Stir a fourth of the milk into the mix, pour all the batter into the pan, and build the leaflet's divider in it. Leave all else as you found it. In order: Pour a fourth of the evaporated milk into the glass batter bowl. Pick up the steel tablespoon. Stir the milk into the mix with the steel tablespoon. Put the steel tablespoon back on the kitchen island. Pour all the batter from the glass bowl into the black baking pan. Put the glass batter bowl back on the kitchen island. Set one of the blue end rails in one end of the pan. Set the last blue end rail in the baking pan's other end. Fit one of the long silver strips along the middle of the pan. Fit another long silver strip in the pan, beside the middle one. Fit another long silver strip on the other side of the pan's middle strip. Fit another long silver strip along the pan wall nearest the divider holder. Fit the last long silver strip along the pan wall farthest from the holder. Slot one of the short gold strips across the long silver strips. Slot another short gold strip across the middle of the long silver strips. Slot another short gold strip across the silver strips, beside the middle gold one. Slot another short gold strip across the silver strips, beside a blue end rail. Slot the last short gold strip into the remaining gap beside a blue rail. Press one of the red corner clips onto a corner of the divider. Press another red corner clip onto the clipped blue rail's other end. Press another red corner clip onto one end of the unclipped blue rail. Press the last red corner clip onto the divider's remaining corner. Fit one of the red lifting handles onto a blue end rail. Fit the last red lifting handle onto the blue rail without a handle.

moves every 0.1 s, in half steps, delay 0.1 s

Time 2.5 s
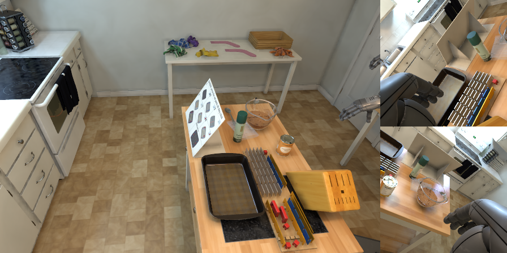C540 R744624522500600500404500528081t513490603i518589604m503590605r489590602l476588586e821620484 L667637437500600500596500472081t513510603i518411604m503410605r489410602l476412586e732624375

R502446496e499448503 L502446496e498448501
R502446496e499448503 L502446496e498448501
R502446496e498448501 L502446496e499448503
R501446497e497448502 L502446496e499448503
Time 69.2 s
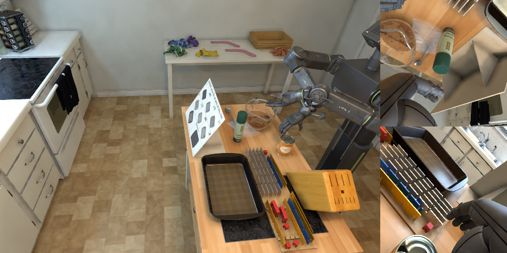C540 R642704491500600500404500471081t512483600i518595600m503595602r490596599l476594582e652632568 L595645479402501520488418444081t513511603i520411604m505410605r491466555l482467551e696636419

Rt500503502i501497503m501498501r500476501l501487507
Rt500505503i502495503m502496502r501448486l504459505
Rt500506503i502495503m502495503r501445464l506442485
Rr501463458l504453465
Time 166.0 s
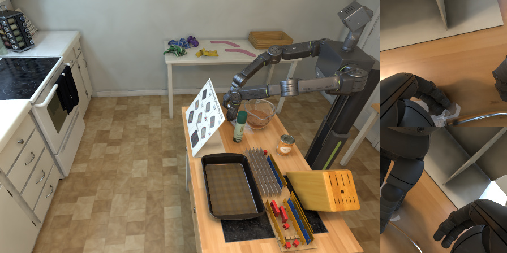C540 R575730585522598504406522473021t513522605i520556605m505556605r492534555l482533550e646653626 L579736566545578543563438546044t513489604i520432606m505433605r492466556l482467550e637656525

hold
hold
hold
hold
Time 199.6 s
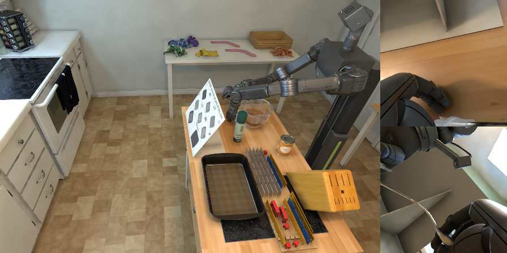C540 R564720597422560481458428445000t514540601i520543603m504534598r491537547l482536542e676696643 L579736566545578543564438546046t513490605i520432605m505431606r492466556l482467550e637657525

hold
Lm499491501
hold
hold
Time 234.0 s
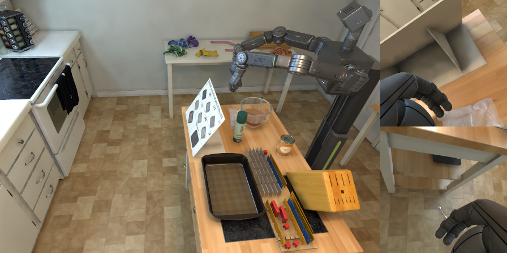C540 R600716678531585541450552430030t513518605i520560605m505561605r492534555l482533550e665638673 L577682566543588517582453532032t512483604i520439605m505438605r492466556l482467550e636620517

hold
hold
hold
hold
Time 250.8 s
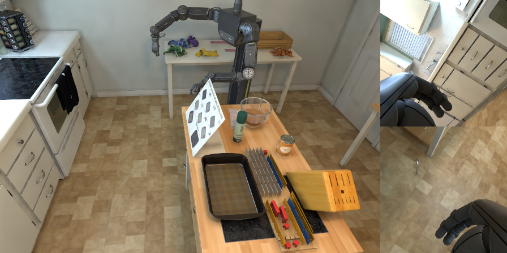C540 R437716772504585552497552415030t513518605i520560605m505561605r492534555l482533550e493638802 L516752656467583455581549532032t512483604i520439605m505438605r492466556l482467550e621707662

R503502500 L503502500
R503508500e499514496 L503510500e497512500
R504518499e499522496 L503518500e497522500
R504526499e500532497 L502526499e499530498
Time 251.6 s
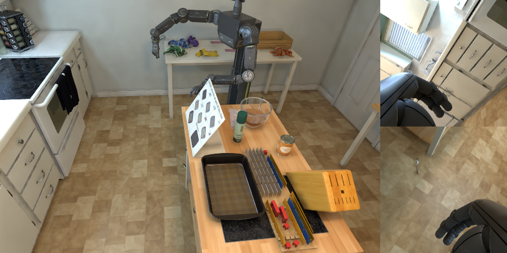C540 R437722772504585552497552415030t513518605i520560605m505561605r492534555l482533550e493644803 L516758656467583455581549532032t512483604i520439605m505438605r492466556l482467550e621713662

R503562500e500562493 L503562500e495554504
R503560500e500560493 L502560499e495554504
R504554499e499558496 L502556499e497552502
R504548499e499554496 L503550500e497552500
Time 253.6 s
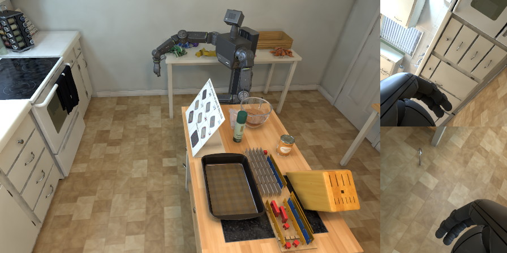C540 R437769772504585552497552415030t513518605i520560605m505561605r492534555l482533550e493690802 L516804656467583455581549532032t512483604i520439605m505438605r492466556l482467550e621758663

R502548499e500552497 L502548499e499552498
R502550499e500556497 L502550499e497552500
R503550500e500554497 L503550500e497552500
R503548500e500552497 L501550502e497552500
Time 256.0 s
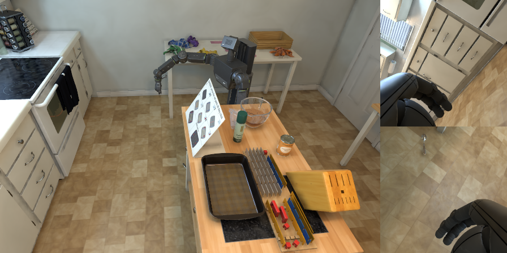C540 R437816772504585552497552415030t513518605i520560605m505561605r492534555l482533550e493738802 L516851656467583455581549532032t512483604i520439605m505438605r492466556l482467550e621807662

hold
hold
R502502499 L501502502
R502506499e499510496 L501508502e497508500
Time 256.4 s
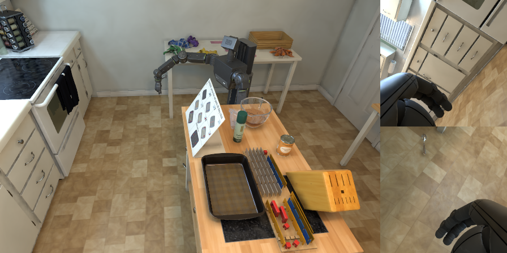C540 R437816772504585552497552415030t513518605i520560605m505561605r492534555l482533550e493738802 L516851656467583455581549532032t512483604i520439605m505438605r492466556l482467550e621807663

R502514499e499518496 L501516502e497516500
R503522500e500528497 L502524499e499526498
R503530500e499536498 L502532499e499534498
R503540500e499544498 L502540499e500542500
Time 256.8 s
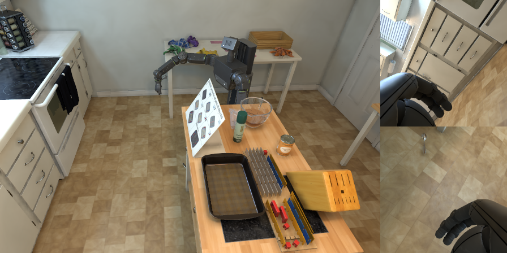C540 R437818772504585552497552415030t513518605i520560605m505561605r492534555l482533550e493740802 L516854656467583455581549532032t512483604i520439605m505438605r492466556l482467550e621809662

R503548500e499552496 L500548500e498548501
R500556500e499556496 L500556500e497552502
R500562500e500562493 L500562500e496554505
R502560499e498560494 L502560499e498554504
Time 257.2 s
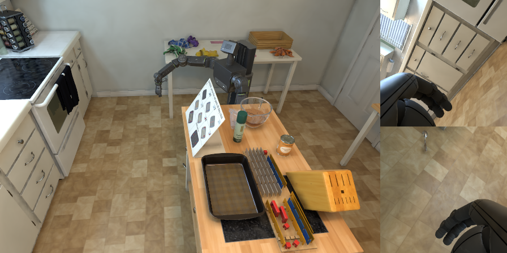C540 R437826772504585552497552415030t513518605i520560605m505561605r492534555l482533550e493748802 L516862656467583455581549532032t512483604i520439605m505438605r492466556l482467550e621817663

R503554500e500556497 L503556500e498552501
R503548500e499552498 L501550502e499552498
R503550500e500554497 L501552502e497552500
R502550499e500554497 L500550500e498552501
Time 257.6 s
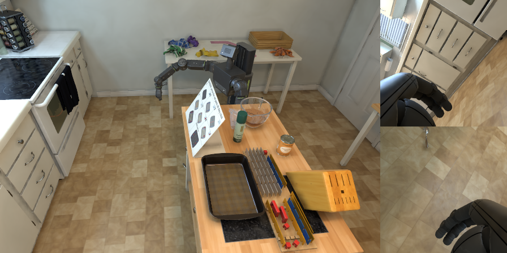C540 R437836772504585552497552415030t513518605i520560605m505561605r492534555l482533550e493758802 L516872656467583455581549532032t512483604i520439605m505438605r492466556l482467550e621826663

R502550499e499554496 L502552499e498552501
R500550500e499554496 L502552499e498552501
R501550502e500554497 L500550500e500552500
R503552500e500556497 L500552500e498552501
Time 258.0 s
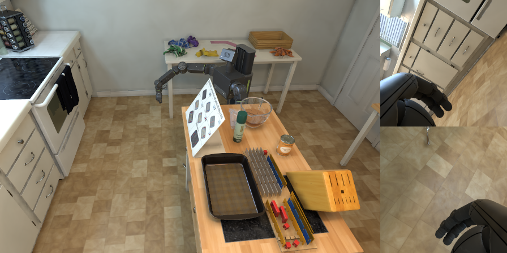C540 R437846772504585552497552415030t513518605i520560605m505561605r492534555l482533550e493767802 L516881656467583455581549532032t512483604i520439605m505438605r492466556l482467550e620835663

R503550500e499554498 L501550502e498552501
R502548499e500554497 L501550502e500552500
R500546500e499552498 L501548502e499552498
R500550500e500554497 L502552499e499552498
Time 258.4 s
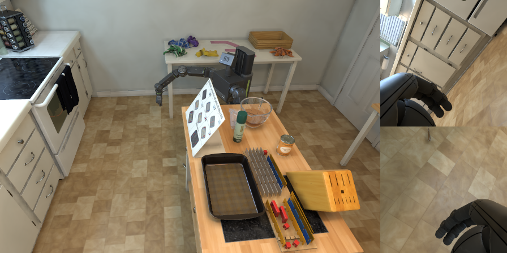C540 R437855772504585552497552415030t513518605i520560605m505561605r492534555l482533550e493776802 L516890656467583455581549532032t512483604i520439605m505438605r492466556l482467550e620844663

R503552500e500554497 L502552499e499552498
R503550500e499554498 L502550499e500552500
R503548500e499552498 L500548500e500552500
R500550500e500554497 L500552500e498552501
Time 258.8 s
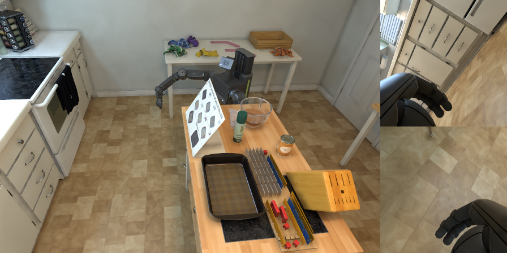C540 R437864772504585552497552415030t513518605i520560605m505561605r492534555l482533550e493785802 L516899656467583455581549532032t512483604i520439605m505438605r492466556l482467550e620853663

R500550500e500554497 L500552500e498552501
R502550499e500554497 L500550500e500552500
R503550500e499554498 L500550500e500552500
R503550500e499554498 L502550499e500552500
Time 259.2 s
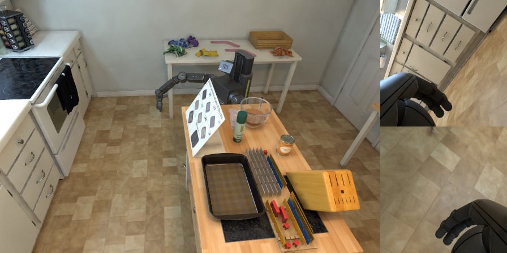C540 R437872772504585552497552415030t513518605i520560605m505561605r492534555l482533550e493794802 L516908656467583455581549532032t512483604i520439605m505438605r492466556l482467550e620862663

R501550502e500554497 L502552499e500552500
R500550500e500554497 L501552502e500552500
R500550500e500554497 L501552502e498552501
R502550499e500554497 L500550500e498552501
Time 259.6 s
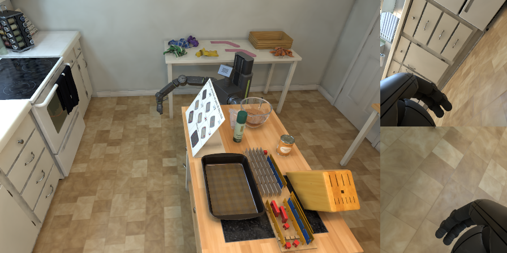C540 R437881772504585552497552415030t513518605i520560605m505561605r492534555l482533550e493803802 L516917656467583455581549532032t512483604i520439605m505438605r492466556l482467550e620871663

R502550499e499552498 L500550500e500552500
R502550499e499554498 L500550500e499552498
R500550500e499554498 L500550500e499552498
R501548502e500554500 L500550500e500552500
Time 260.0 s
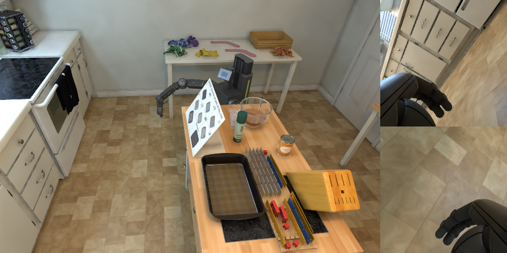C540 R437890772503585552497552415030t513518605i520560605m505561605r492534555l482533550e493812802 L516926656467583455581549532032t512483604i520439605m505438605r492466556l482467550e620880663

R501550502e499554498 L500552500e500552500
R503550500e499554498 L500552500e500552500
R502550499e500554497 L500550500e500552500
R502546499e499552498 L502546499e502552499
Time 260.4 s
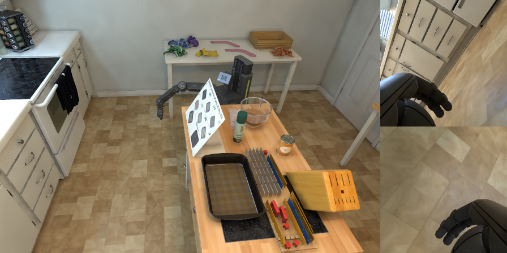C540 R437899772504585552497552415030t513518605i520560605m505561605r492534555l482533550e493821802 L516935656467583455581549532032t512483604i520439605m505438605r492466556l482467550e620889663

R500540500e500548500 L502540499e502552496
R501532502e501540502 L502532499e502544496
R501524502e500530500 L500524500e500532497
L500514500
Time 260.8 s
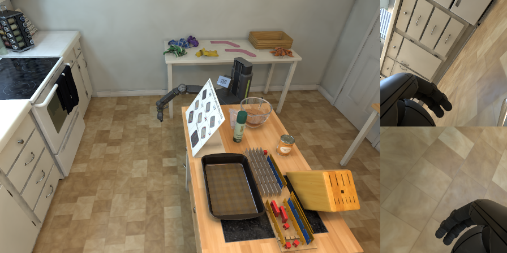C540 R437907772503585552497552415030t513518605i520560605m505561605r492534555l482533550e493829802 L516942656467583456581549532032t512483604i520439605m505438605r492466556l482467550e621898662

R502506499
hold
hold
hold
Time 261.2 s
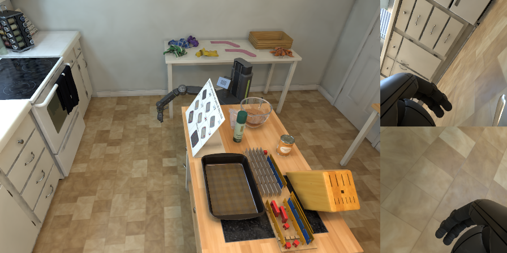C540 R437909772504585552497552415030t513518605i520560605m505561605r492534555l482533550e493831802 L516944656467583455581549532032t512483604i520439605m505438605r492466556l482467550e621900662

hold
hold
hold
hold
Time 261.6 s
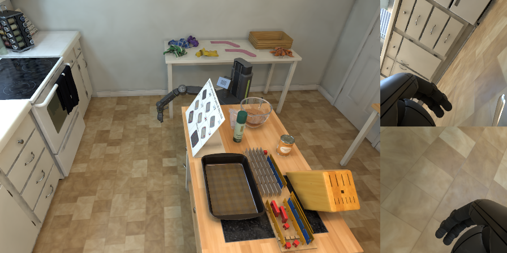C540 R437909772504585552497552415030t513518605i520560605m505561605r492534555l482533550e493831802 L516944656467583455581549532032t512483604i520439605m505438605r492466556l482467550e621900662

hold
hold
hold
hold
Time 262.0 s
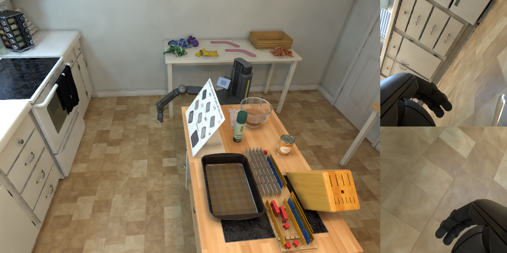C540 R437909772504585552497552415030t513518605i520560605m505561605r492534555l482533550e493831802 L516944656467583455581549532032t512483604i520439605m505438605r492466556l482467550e621900662

hold
hold
hold
hold
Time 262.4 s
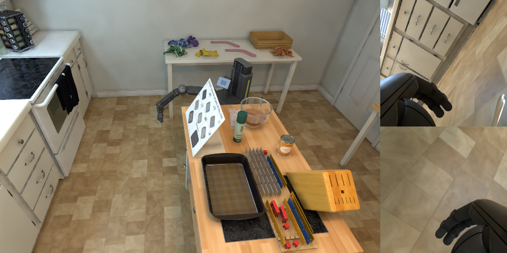C540 R437909772504585552497552415030t513518605i520560605m505561605r492534555l482533550e493831802 L516944656467583455581549532032t512483604i520439605m505438605r492466556l482467550e621900662

hold
hold
hold
hold
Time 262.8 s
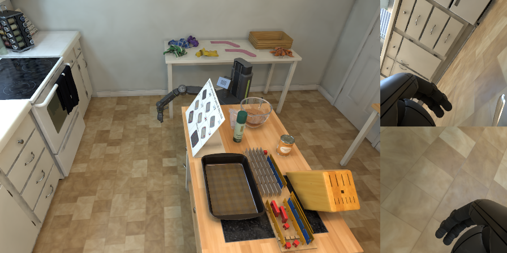C540 R437909772504585552497552415030t513518605i520560605m505561605r492534555l482533550e493831802 L516944656467583455581549532032t512483604i520439605m505438605r492466556l482467550e621900662

hold
hold
hold
hold
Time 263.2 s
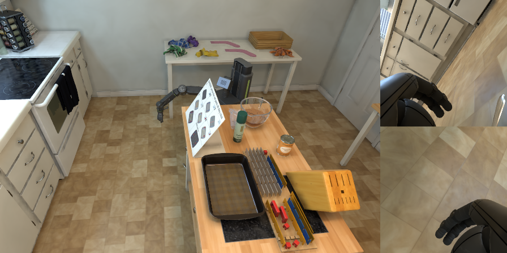C540 R437909772504585552497552415030t513518605i520560605m505561605r492534555l482533550e493831802 L516944656467583455581549532032t512483604i520439605m505438605r492466556l482467550e621900662

hold
hold
hold
hold
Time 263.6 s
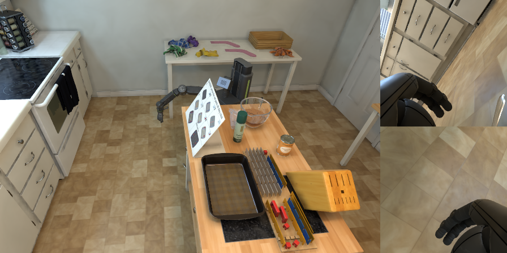C540 R437909772504585552497552415030t513518605i520560605m505561605r492534555l482533550e493831802 L516944656467583455581549532032t512483604i520439605m505438605r492466556l482467550e621900662

hold
hold
hold
hold
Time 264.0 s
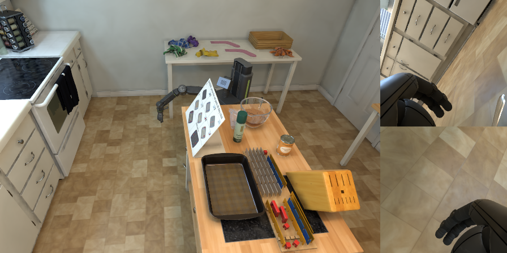C540 R437909772504585552497552415030t513518605i520560605m505561605r492534555l482533550e493831802 L516944656467583455581549532032t512483604i520439605m505438605r492466556l482467550e621900662

hold
hold
hold
hold
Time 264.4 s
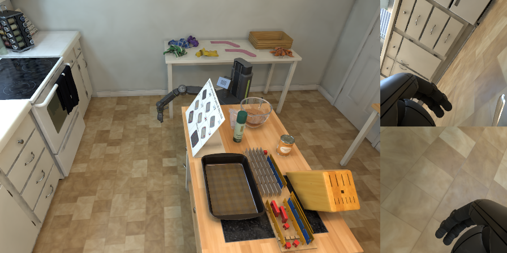C540 R437909772504585552497552415030t513518605i520560605m505561605r492534555l482533550e493831802 L516944656467583455581549532032t512483604i520439605m505438605r492466556l482467550e621900662

hold
hold
hold
hold
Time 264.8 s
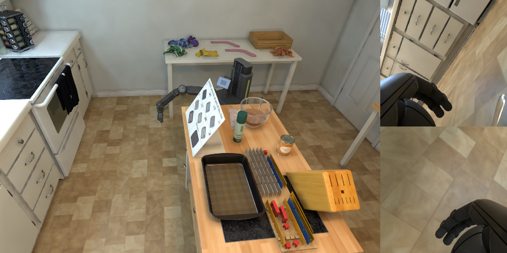C540 R437909772504585552497552415030t513518605i520560605m505561605r492534555l482533550e493831802 L516944656467583455581549532032t512483604i520439605m505438605r492466556l482467550e621900662

hold
hold
hold
hold
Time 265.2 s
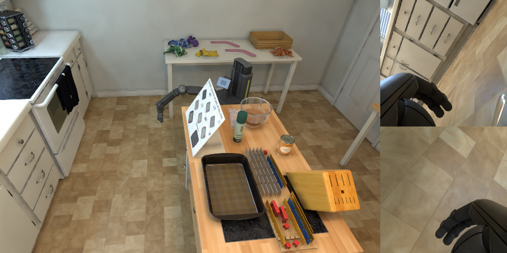C540 R437909772504585552497552415030t513518605i520560605m505561605r492534555l482533550e493831802 L516944656467583455581549532032t512483604i520439605m505438605r492466556l482467550e621900662

hold
hold
hold
hold
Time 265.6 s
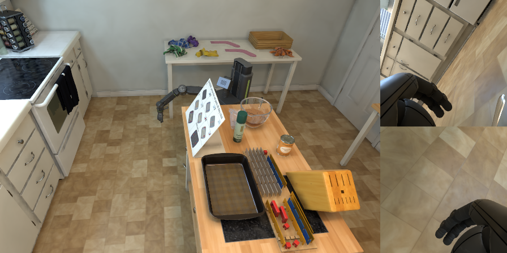C540 R437909772504585552497552415030t513518605i520560605m505561605r492534555l482533550e493831802 L516944656467583455581549532032t512483604i520439605m505438605r492466556l482467550e621900662

hold
hold
hold
Le493494488
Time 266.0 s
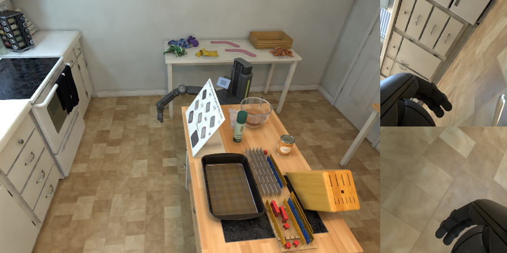C540 R437909772504585552497552415030t513518605i520560605m505561605r492534555l482533550e493831802 L516944656467583455581549532032t512483604i520439605m505438605r492466556l482467550e621900662

Le485484469
Le476476453
L500500500t500498500i500502500m500501500e472472451
L498504504506498511500t500495500i500505500m500505500e479482471
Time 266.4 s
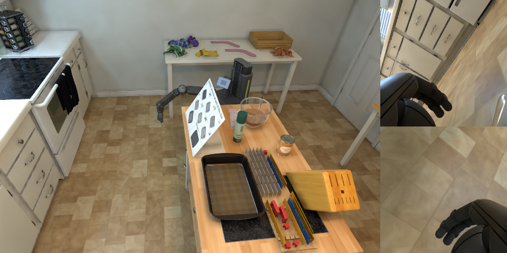C540 R437909772504585552497552415030t513518605i520560605m505561605r492534555l482533550e493831802 L516944656467583455581549532032t512483604i520439605m505438605r492466556l482467550e619898658

L493510508511494522500
L491516512515492531500t500498500i500501500m500501500
L489518513516490535500t501487497i499507498m500505498r500500499l500500499
L489518513516490538500t500499500i500502500m500501500r500500499l500500501
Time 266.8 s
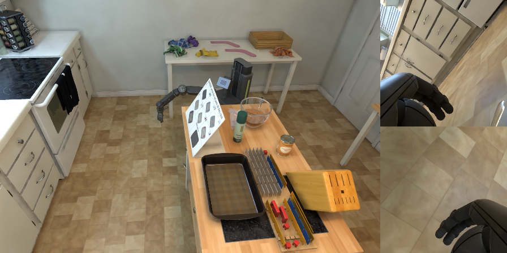C540 R437909772504585552497552415030t513518605i520560605m505561605r492534555l482533550e493831802 L515946657460581458575556536024t512479604i520443605m505442605r492466556l482467550e616897656

L488518514516490538500t501489497i499507498m500506498r500500498l500500499
L488522514517490537500t500505501i500497501m500499501r500500501l500500501
L485524513517490537500r500500501
L480528510516490535500
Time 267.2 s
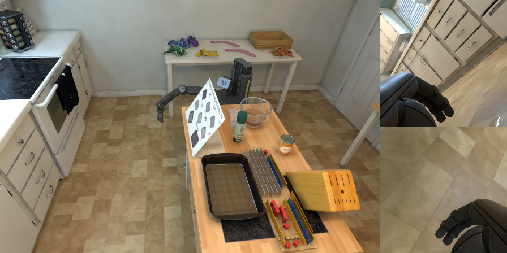C540 R437909772504585552497552415030t513518605i520560605m505561605r492534555l482533550e493831802 L513949659445575463559566546012t513471603i519448604m505446604r492466554l482467549e615900663

L475534506514492532500
L470540500511494524500e441506531
L471542494e434498521
L476530491e448494511
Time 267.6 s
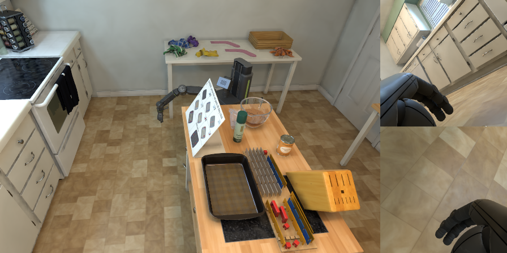C540 R437909772503585552497552415030t513518605i520560605m505561605r492534555l482533550e493831802 L508955661433566466543572555021t513478604i520444605m505443605r492466556l482467550e608902669

hold
hold
hold
hold
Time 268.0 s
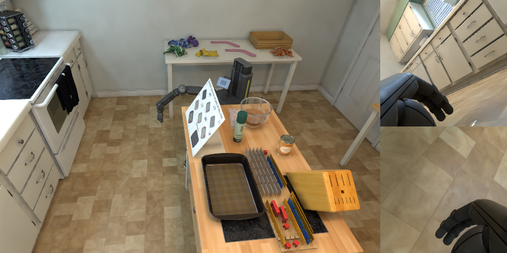C540 R437909772504585552497552415030t513518605i520560605m505561605r492534555l482533550e493831802 L505959659431565466541572556022t513478604i520444605m505443605r492466556l482467550e601902671

hold
hold
L498500501
hold
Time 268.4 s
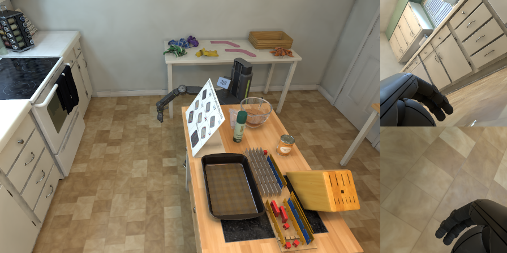C540 R437909772504585552497552415030t513518605i520560605m505561605r492534555l482533550e493831802 L505959659432565466541572556022t513478604i520444605m505443605r492466556l482467550e601902671

L498500501
hold
hold
hold
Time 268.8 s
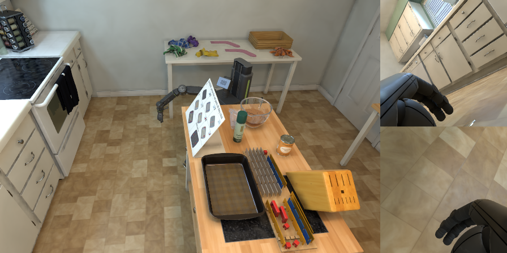C540 R437909772504585552497552415030t513518605i520560605m505561605r492534555l482533550e493831802 L505959660432565466541572556022t513478604i520444605m505443605r492466556l482467550e601902671

hold
hold
hold
hold
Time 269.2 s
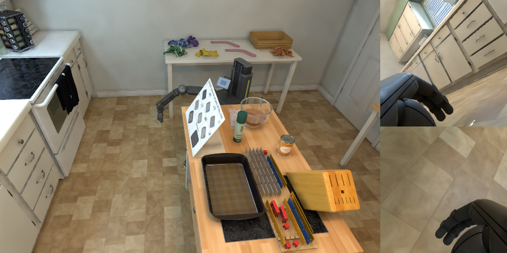C540 R437909772504585552497552415030t513518605i520560605m505561605r492534555l482533550e493831802 L505959660432565466541572556022t513478604i520444605m505443605r492466556l482467550e601902671

hold
Le494496495
Le487490485
Le479486478
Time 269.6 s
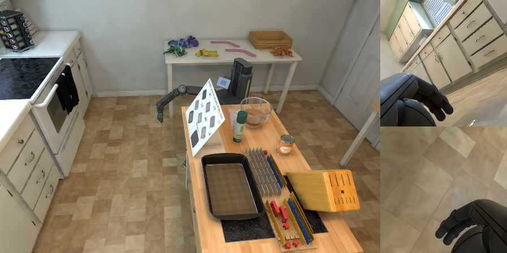C540 R437909772504585552497552415030t513518605i520560605m505561605r492534555l482533550e493831802 L505959660432565466541572556022t513478604i520444605m505443605r492466556l482467550e601902671

Le474482475
L496504495
L490510493500498500500
L483516490498498501500
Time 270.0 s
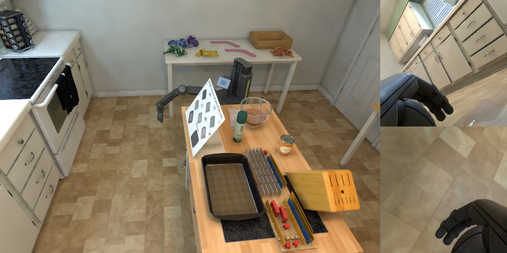C540 R437909772504585552497552415030t513518605i520560605m505561605r492534555l482533550e493831802 L505959660431565466541572556022t513478604i520444605m505443605r492466556l482467550e597899667

L479516488
L479518488498498501500
L479518488
L483514490500498500500
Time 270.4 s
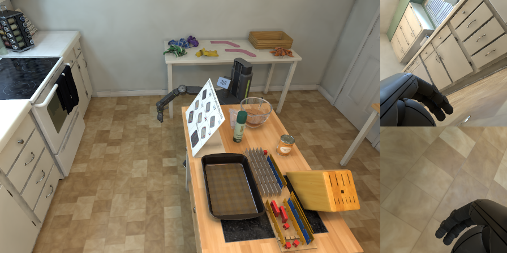C540 R437909772504585552497552415030t513518605i520560605m505561605r492534555l482533550e493831802 L501962658431564465540573556022t513478604i520444605m505443605r492466556l482467550e592899672

L489506496500498500500
hold
L500500500
hold
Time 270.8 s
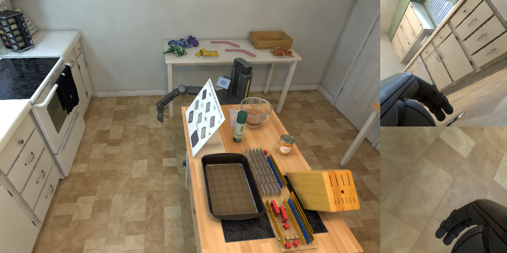C540 R437909772504585552497552415030t513518605i520560605m505561605r492534555l482533550e493831802 L499964657431564464539573556022t513478604i520444605m505443605r492466556l482467550e587898676

hold
hold
hold
hold
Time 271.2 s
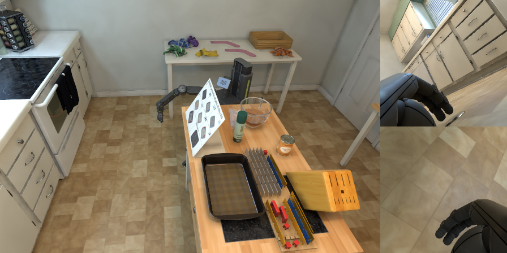C540 R437909772504585552497552415030t513518605i520560605m505561605r492534555l482533550e493831802 L499964656432564464539573556022t513478604i520444605m505443605r492466556l482467550e587898676

Lt500497500i500504500m500503500
Lt500496500i500505500m500504500
Lt500496500i500506500m500504500
Lt500496500i500506500m500505500
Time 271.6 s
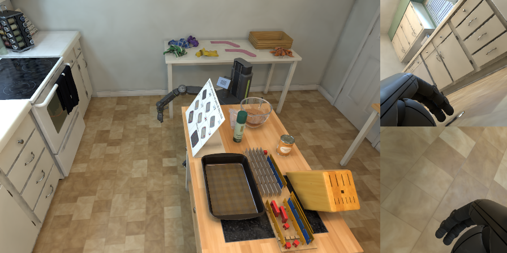C540 R437909772504585552497552415030t513518605i520560605m505561605r492534555l482533550e493831802 L499964656432564464539573556017t513476604i520446606m505445605r492466556l482467550e587898676

Li500506500m500505500
Lt500497500i500506499
Lt500497500i500506499m500505500
Lt500496500i500505500m500505500
